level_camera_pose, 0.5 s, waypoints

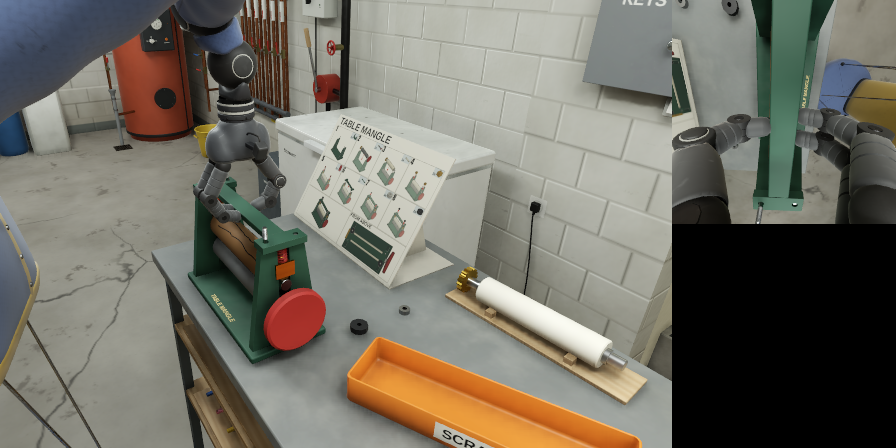R -161 380 784, 0 100 0, -82 0 -57, 26, tips 0 -25 158, 15 23 160, -15 23 160. Camera 581, 1 45 89, 100 -2 0
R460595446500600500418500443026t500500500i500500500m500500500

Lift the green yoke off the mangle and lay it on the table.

R460585446500600501418500443011t500518491i500484493m500483492
